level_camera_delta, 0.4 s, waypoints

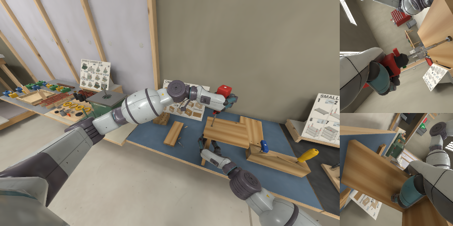R 219 514 416, 18 -2 98, -98 0 18, 12, tips 22 40 153, 34 71 155, 4 73 155. L 282 260 441, 92 4 40, -40 9 91, 0, tips 13 -55 141, 27 -39 132, 7 -43 97. Base. Head 22 38. Camera 1448, 0 62 79, 100 0 0

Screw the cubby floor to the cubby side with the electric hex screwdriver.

R501504501500499500488t510537484i495477490m502484491 L500508500500501499500t505479491i499504496m501504496 B501500500 E498500
